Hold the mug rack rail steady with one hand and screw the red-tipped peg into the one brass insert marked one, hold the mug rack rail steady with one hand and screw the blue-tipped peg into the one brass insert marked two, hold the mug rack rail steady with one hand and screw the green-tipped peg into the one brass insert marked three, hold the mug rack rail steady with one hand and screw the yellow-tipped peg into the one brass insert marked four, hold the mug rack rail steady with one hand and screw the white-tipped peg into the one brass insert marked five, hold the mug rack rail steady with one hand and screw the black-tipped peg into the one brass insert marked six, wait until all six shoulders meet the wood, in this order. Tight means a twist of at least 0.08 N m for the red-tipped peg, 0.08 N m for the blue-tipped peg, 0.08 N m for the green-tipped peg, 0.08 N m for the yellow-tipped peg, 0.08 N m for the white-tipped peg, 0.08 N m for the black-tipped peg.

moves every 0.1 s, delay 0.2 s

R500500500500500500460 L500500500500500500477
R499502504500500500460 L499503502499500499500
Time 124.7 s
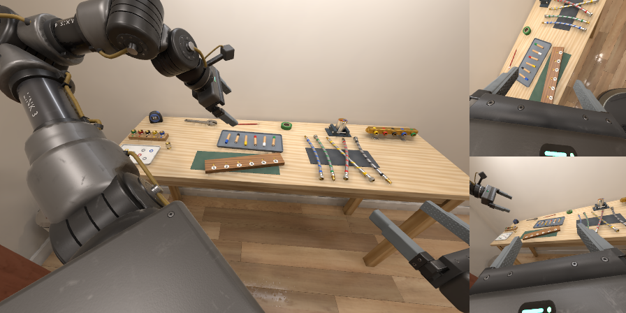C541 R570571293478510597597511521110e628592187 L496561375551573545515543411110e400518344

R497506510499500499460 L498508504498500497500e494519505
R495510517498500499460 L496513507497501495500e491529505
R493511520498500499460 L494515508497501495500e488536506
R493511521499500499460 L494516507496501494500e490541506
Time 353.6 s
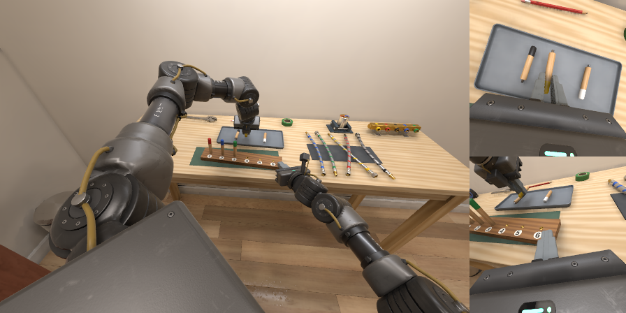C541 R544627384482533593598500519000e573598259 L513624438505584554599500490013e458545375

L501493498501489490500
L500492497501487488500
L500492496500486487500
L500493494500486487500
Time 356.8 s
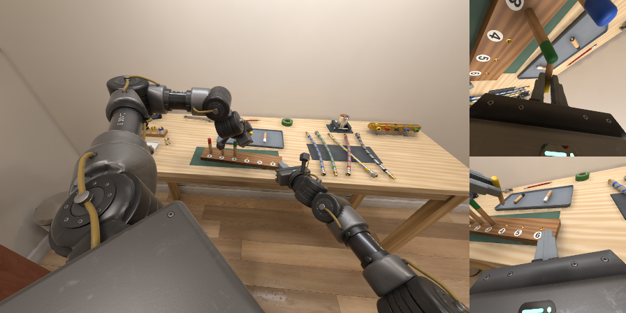C541 R544627384482533593598500519000e573597259 L512610409535565568455448572013e427551370

L500501490495490485500
L499501491495490485500
L500502490495490484500
L501502490495490484500
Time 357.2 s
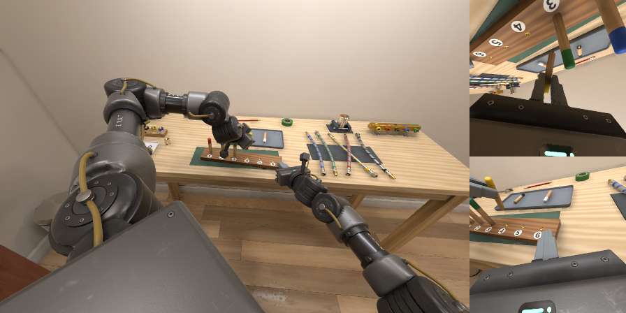C541 R544627384482533593598500519000e573597259 L512610405538561569434466567013e425553369

L500503490494491485500
L500505490495492487500
L500507491496494489500
L501507492497496493500
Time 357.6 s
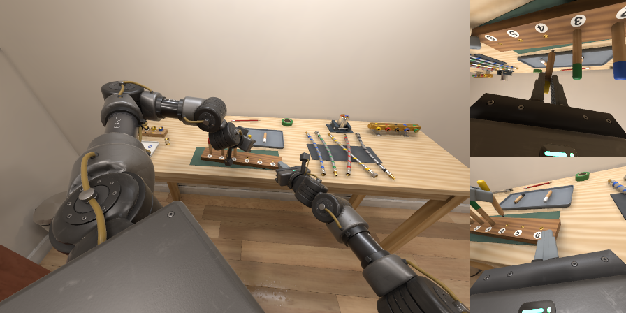C541 R544627384482533593598500519000e573597259 L512611400542558570419488558013e423554368

L500506495
L500504498500499499500
hold
hold
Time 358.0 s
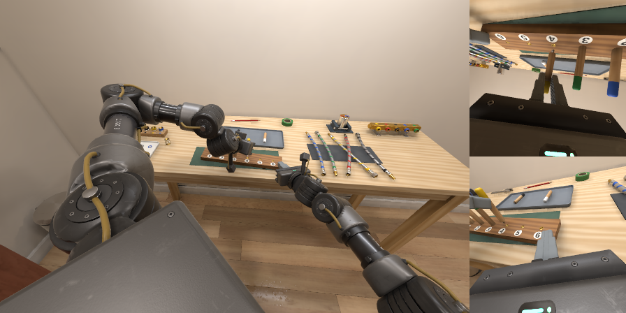C541 R544627384482533593598500519000e573597259 L512613397543556570415500552013e422556368

hold
L501501500
L501502500
L501504501501500500500
L501504501
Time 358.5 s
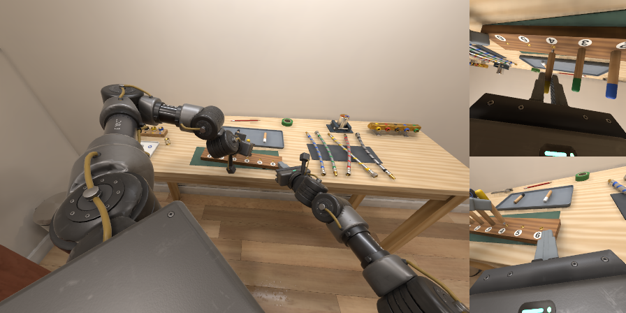C541 R544627384482533593598500519000e573597259 L512613397543556571414500552013e422556368

L501504501
L501504500500501499500
L500504500
L500503500500502500500
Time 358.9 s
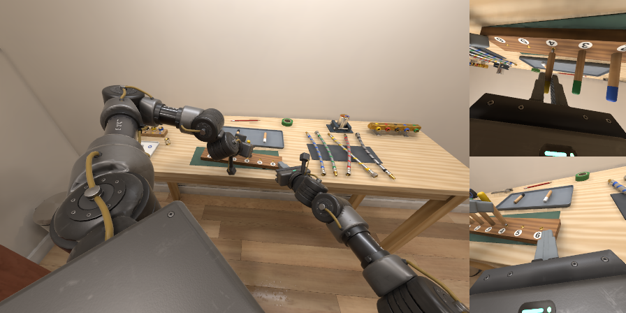C541 R544627384482533593598500519000e573597259 L512615397543555572414500552013e422557368

L500504500499508501500
L500503500499513501500
L500502500499511500500
hold
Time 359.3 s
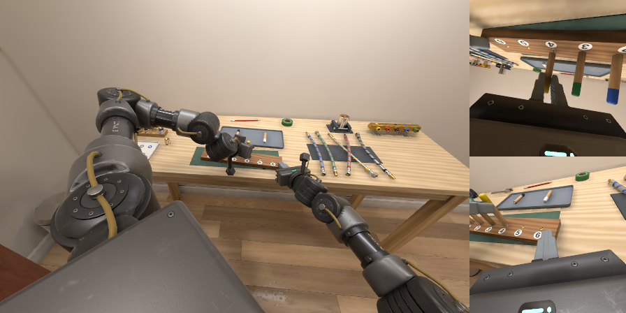C541 R544627384482533593598500519000e573598259 L512615397547554570417500556013e417558366

L500502500500501501500
hold
hold
L501502500500500500515
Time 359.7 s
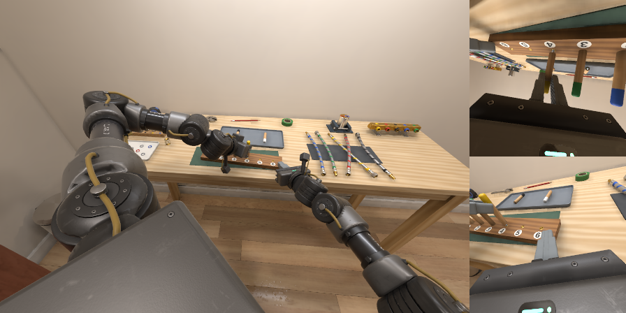C541 R544627384482533593598500519000e573598259 L512615397553554565423500563013e412559363

L501502500500500500510
hold
hold
L500501501499500501500
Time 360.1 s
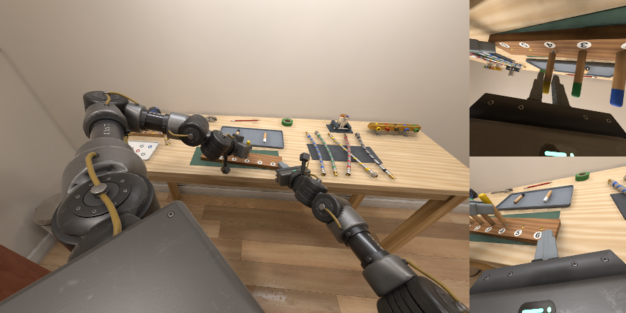C541 R544627384482533593598500519000e573597259 L512616397553554565423500563024e412559363

L501501501498500502500
L501501501496500503500
L501501501492500506500
L501502502489500509500
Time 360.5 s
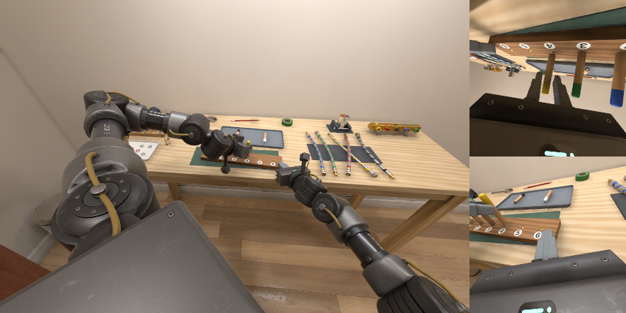C541 R544627384482533593598500519000e573597259 L512616397553556564423500564023e412558363

L501502502487500511500
L501502502486500512500e527485511
L500502502485499512500
L500501502485499512500
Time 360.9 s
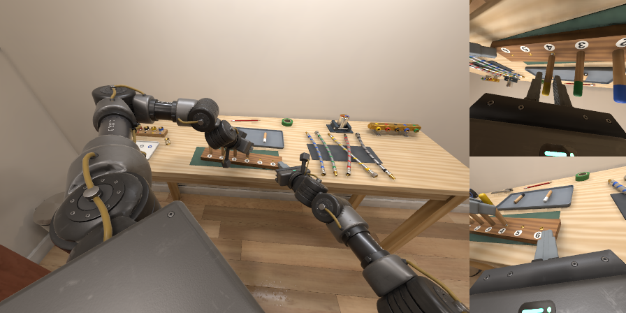C541 R544627384482533593598500519000e573597259 L512616397547567557423500564023e419555367

L500501501485500512500
L501501501486500512500
L501501501486500512500
L501501500486500512500e531483506
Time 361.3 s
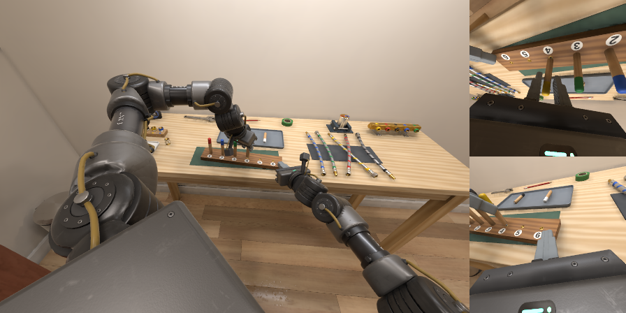C541 R544627384482533593598500519000e573597259 L512616397532587538423500564023e430550371

L500500500486500512500
L500499500486500512500e534479503
L500500500486499511500
L500499501488499510500e532483500
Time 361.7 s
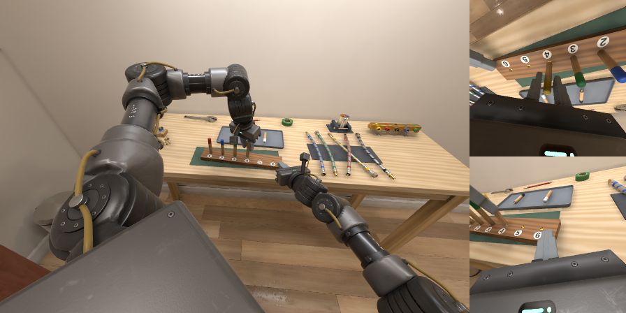C541 R544627384482533593598500519000e573597259 L512616397516597520423500564023e443544373

L500500501491500507500
L501499501494500505500e519491499
hold
hold
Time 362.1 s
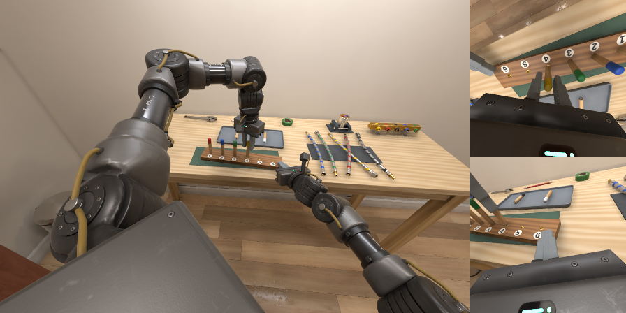C541 R544627384482533593598500519000e573597259 L512616397502600502423500564023e456537373

hold
hold
L499501501e500496499
L499501502500500500493e501494499
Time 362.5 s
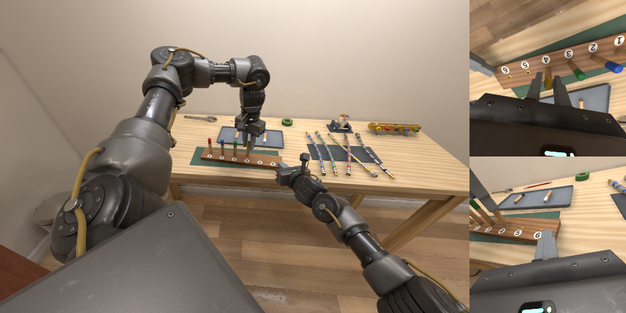C541 R544627384482533593598500519000e573597259 L512616397500600500423500563023e458536373

Le501495499
L500501501500503500500e502494499
L500501500500521500494e502491498
L501500501500542500500
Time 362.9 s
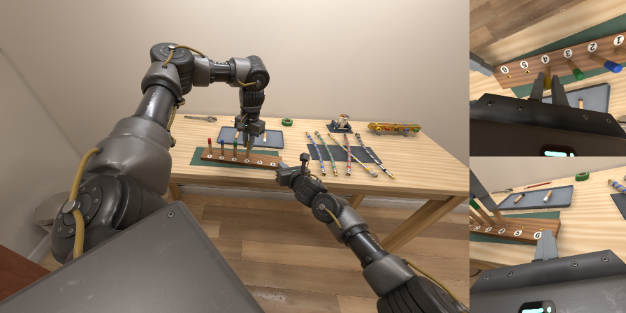C541 R544627384482533593598500519000e573597259 L512616397500600500423500564016e458534373

L500500501499553500495
L500500501500554500500e502493498
L500500501500554500495
L500500501500554500500
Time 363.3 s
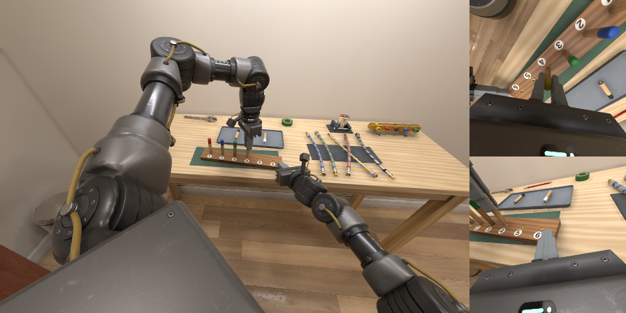C541 R544627384482533593598500519000e573598259 L512616397500600499473500596013e459531372

L500500501500554500500
L500500501500555500500
L500500501499554500500
L500500501499554500500
